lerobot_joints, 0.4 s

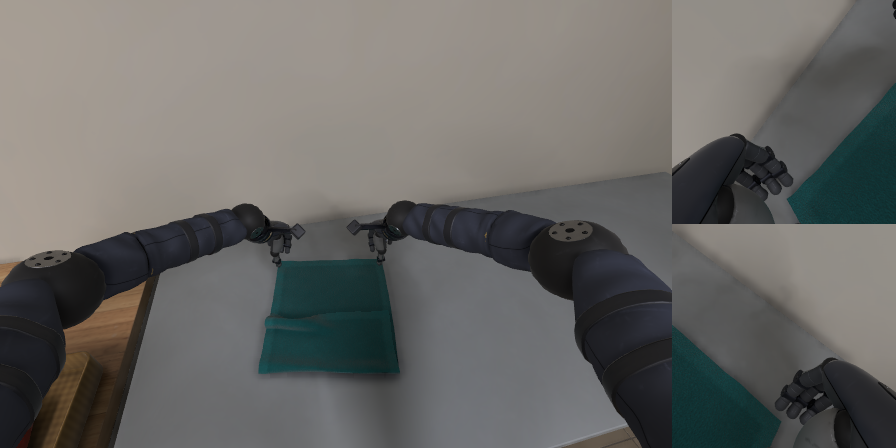R joints 83 13 -117 50 78 -35 43, 728 -111 864, -4 -1 -100, 99 16 -4, 36, tips 15 21 124, 21 72 125, 4 72 125, -12 73 122, -28 75 109. L joints 76 23 -98 57 65 -40 37, 718 143 868, -2 -1 -100, -98 20 2, 36, tips 15 -21 124, 21 -72 125, 4 -72 126, -13 -73 122, -28 -74 109. Torso joints 743. Base. Head 0 40. Camera 136 -1 1464, 77 0 -64, 0 -100 0
{"right_j1.pos": 82.9, "right_j2.pos": 13.5, "right_j3.pos": -116.6, "right_j4.pos": 49.6, "right_j5.pos": 77.8, "right_j6.pos": -34.7, "right_j7.pos": 43.1, "right_grip.pos": 38, "right_thumb_x.pos": 15.0, "right_thumb_y.pos": 21.0, "right_thumb_z.pos": 124.5, "right_index_x.pos": 20.9, "right_index_y.pos": 71.9, "right_index_z.pos": 125.3, "right_middle_x.pos": 3.9, "right_middle_y.pos": 72.4, "right_middle_z.pos": 125.2, "right_ring_x.pos": -12.4, "right_ring_y.pos": 72.6, "right_ring_z.pos": 121.7, "right_little_x.pos": -27.9, "right_little_y.pos": 74.8, "right_little_z.pos": 109.3, "left_j1.pos": 75.6, "left_j2.pos": 23.0, "left_j3.pos": -97.7, "left_j4.pos": 56.9, "left_j5.pos": 64.8, "left_j6.pos": -39.8, "left_j7.pos": 36.5, "left_grip.pos": 37, "left_thumb_x.pos": 14.7, "left_thumb_y.pos": -21.3, "left_thumb_z.pos": 124.3, "left_index_x.pos": 20.9, "left_index_y.pos": -72.0, "left_index_z.pos": 125.3, "left_middle_x.pos": 4.0, "left_middle_y.pos": -72.5, "left_middle_z.pos": 125.5, "left_ring_x.pos": -12.8, "left_ring_y.pos": -73.0, "left_ring_z.pos": 121.8, "left_little_x.pos": -27.8, "left_little_y.pos": -74.4, "left_little_z.pos": 109.5, "t1.pos": 743.1, "forward.pos": 0.0, "left.pos": 0.0, "turn_left.pos": 0.0, "pan.pos": 0.0, "tilt.pos": 39.9}

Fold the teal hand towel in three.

{"right_j1.pos": 82.8, "right_j2.pos": 13.4, "right_j3.pos": -116.6, "right_j4.pos": 49.5, "right_j5.pos": 77.8, "right_j6.pos": -34.6, "right_j7.pos": 43.1, "right_grip.pos": 37, "right_thumb_x.pos": 15.1, "right_thumb_y.pos": 20.9, "right_thumb_z.pos": 124.5, "right_index_x.pos": 21.0, "right_index_y.pos": 72.2, "right_index_z.pos": 125.3, "right_middle_x.pos": 3.8, "right_middle_y.pos": 72.2, "right_middle_z.pos": 125.2, "right_ring_x.pos": -12.5, "right_ring_y.pos": 72.5, "right_ring_z.pos": 121.8, "right_little_x.pos": -27.9, "right_little_y.pos": 74.7, "right_little_z.pos": 109.3, "left_j1.pos": 75.3, "left_j2.pos": 32.2, "left_j3.pos": -97.9, "left_j4.pos": 66.7, "left_j5.pos": 71.4, "left_j6.pos": -30.3, "left_j7.pos": 21.5, "left_grip.pos": 38, "left_thumb_x.pos": 14.9, "left_thumb_y.pos": -21.7, "left_thumb_z.pos": 124.4, "left_index_x.pos": 21.0, "left_index_y.pos": -73.0, "left_index_z.pos": 125.3, "left_middle_x.pos": 4.0, "left_middle_y.pos": -72.5, "left_middle_z.pos": 125.5, "left_ring_x.pos": -12.8, "left_ring_y.pos": -73.0, "left_ring_z.pos": 121.7, "left_little_x.pos": -27.7, "left_little_y.pos": -74.5, "left_little_z.pos": 109.5, "t1.pos": 744.1, "forward.pos": -0.1, "left.pos": 0.0, "turn_left.pos": 0.0, "pan.pos": 0.0, "tilt.pos": 39.9}
